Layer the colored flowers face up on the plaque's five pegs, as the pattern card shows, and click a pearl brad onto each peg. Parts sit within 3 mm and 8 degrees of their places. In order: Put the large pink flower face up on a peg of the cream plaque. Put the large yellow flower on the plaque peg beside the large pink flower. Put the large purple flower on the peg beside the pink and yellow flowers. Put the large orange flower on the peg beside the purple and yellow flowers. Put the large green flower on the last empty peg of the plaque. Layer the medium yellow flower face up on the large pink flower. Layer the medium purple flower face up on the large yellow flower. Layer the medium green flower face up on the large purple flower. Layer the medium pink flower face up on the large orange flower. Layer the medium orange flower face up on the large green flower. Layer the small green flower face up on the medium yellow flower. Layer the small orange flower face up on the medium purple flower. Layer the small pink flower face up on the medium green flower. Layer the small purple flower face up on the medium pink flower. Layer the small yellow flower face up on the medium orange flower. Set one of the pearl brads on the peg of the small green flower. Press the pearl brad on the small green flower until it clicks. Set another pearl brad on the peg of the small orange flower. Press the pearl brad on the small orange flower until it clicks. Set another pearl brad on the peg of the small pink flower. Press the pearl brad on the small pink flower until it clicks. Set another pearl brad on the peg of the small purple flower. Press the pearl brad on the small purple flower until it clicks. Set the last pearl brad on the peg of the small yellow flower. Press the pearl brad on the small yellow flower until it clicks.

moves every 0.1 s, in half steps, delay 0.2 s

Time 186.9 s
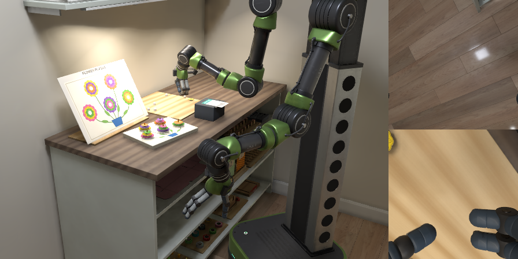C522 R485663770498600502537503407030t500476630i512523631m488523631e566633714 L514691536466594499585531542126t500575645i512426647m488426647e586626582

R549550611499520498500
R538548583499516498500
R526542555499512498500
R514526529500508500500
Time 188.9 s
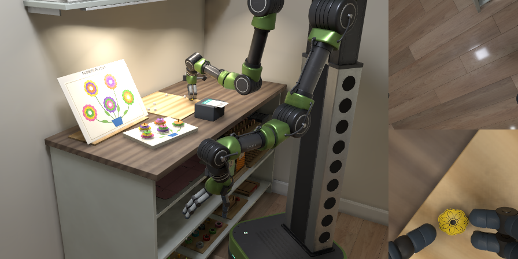C522 R495678793499600501522501403030t500476630i512523631m488523631e564633719 L514691537466594499585531542126t500575645i512426647m488426647e586626582

hold
hold
Rt500505500i500495500m500495500
Rt500507500
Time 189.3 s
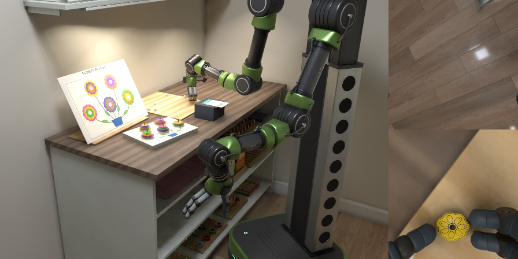C522 R495679793500600502522502403030t500476630i512523631m488523631e564633719 L514691537466594499585531542126t500575645i512426647m488426647e586626582

Rt500503498i500498499m500497499
Rt500503499i500497499m500497499
Rt500501500i500499500m500495500
Rt500500501i500500501
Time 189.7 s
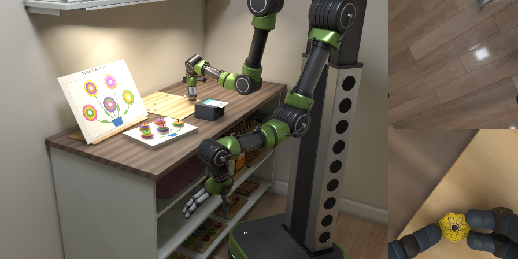C522 R495679793500600502522502403021t500481629i512519630m488518630e564633719 L514691537466594499585531542126t500575645i512426647m488426647e586626582

Ri500499500m500500499
Rt500503499i500498499m500500499
Rt500504498i500497499m500499499
Ri500497499m500498499
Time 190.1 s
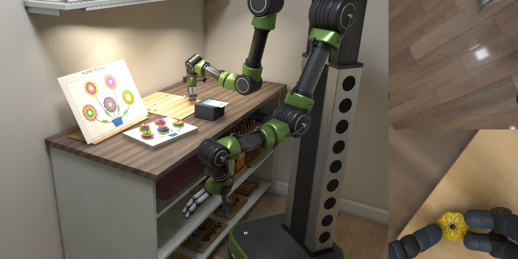C522 R495679793500600502522502403019t500482630i512518631m488516630e564633719 L514691536466594499585531542126t500575645i512426647m488426647e586626582

Rt500503499
hold
hold
R499480498500498500500
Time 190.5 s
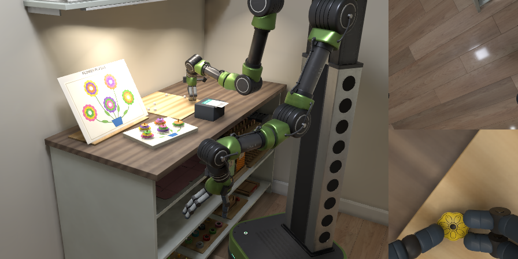C522 R495679793500600502522502403017t500483629i512517630m488516630e564633719 L514691536466594499585531542126t500575645i512426647m488426647e586626582

R497462490500496500500
R484446463501492502500
R471442431502488501500
R460446395502486501500
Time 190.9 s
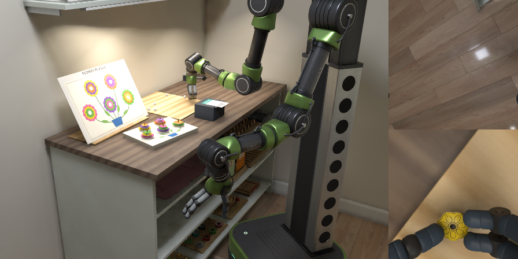C522 R494674791499600502524503403017t500483629i512517630m488516630e564633718 L514691537466594498585531542126t500575645i512426647m488426647e586626582

R458450371502486501500
R462458355501488502500
R466464349500488500500
R472470348500490500500
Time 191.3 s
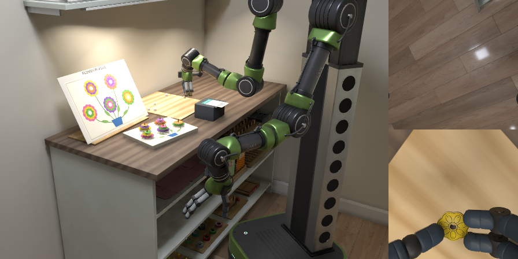C522 R487666772498600504532505405017t500483629i512517630m488516630e567633713 L514691536466594498585531542126t500575645i512426647m488426647e586626582

R478472344500490500500
R481476343501490502500
R485478342501490502500
R489482341500492500500
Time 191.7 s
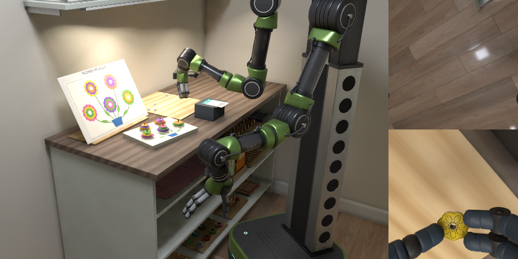C522 R483661747498600505537506407017t500483629i512517630m488516630e571634709 L514691536466594498585531542126t500575645i512426647m488426647e586626582

R491484341500492500500
R495488341500494500500
R498492343498494501500
R501496354498494501500
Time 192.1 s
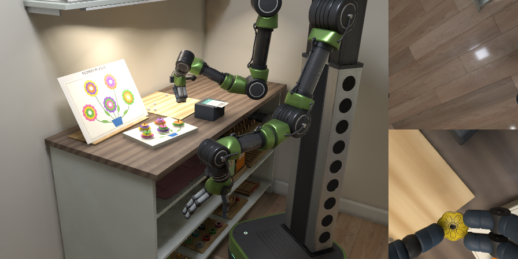C522 R481659720497600507542507409017t500483629i512517630m488516630e571634708 L514691536466594499585531542126t500575645i512426647m488426647e586626582

R501502371500494500500
R504510401500494500500
R504516431500496500500
R504514463
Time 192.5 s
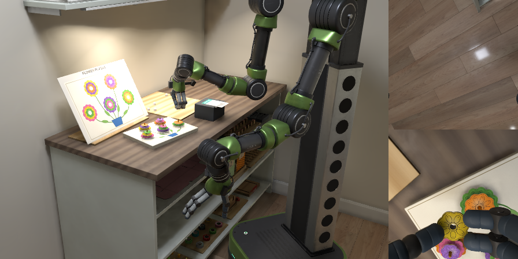C522 R481659698497600507545508411017t500483629i512517630m488516630e568633705 L514691536466594499585531542126t500575645i512426647m488426647e586626582

R502508485
hold
hold
hold
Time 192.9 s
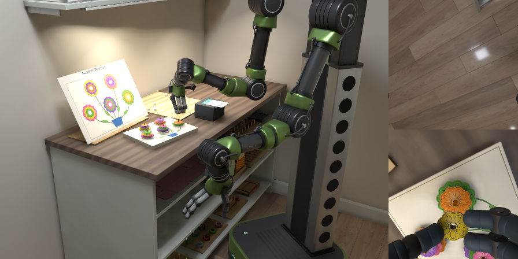C522 R481660693497600507545508411017t500483629i512517630m488516630e567633705 L514691536466594499585531542126t500575645i512426647m488426647e586626582

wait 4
R504512505502500499500t500502499
R506524507i500498499m500499500
R508530506503500497500t500501499
R507526504503500497500
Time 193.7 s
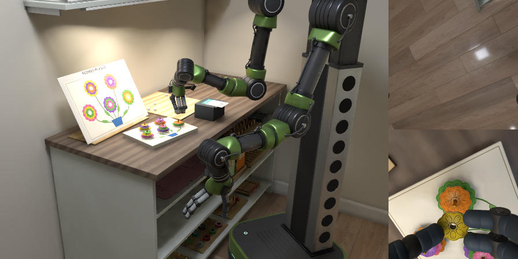C522 R481661693497600507545508411017t500483629i512517630m488516630e568633705 L514691536466594499585531542126t500575645i512426647m488426647e586626582

R505520503
R502518501i500499500
R501516502
R500518500
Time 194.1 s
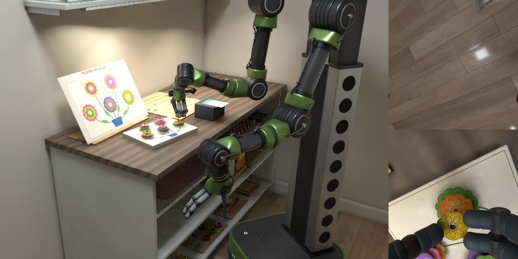C522 R482666694498600509546509411017t500483629i512517630m488516630e569634705 L514691536466594499585531542126t500575645i512426647m488426647e586626582

R501524502
R502530501
R502526501
hold
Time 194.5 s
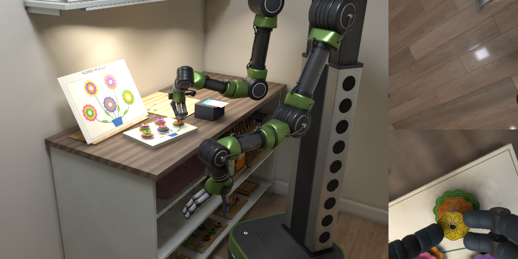C522 R482669694498600509546509411017t500483629i512517630m488516630e570634705 L514691536466594499585531542126t500575645i512426647m488426647e586626582

hold
hold
hold
R501498502t500501500
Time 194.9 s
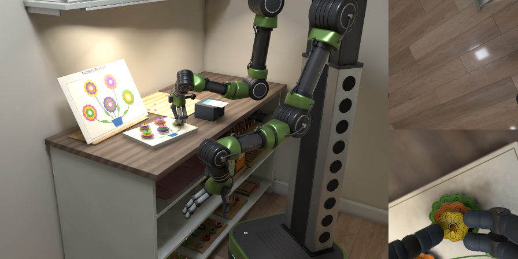C522 R482672694498600509546509411017t500483629i512517630m488516630e570634706 L514691536466594499585531542126t500575645i512426647m488426647e586626582

R501496502t500501500i500499500m500499500
R501494502t500498500i500502500m500502500
R501488502t500497500i500503500m500503500
R501472502499500502500t500495500i500505500m500505500
R502456508497500505500i500503500
R499444535t500497500m500503500
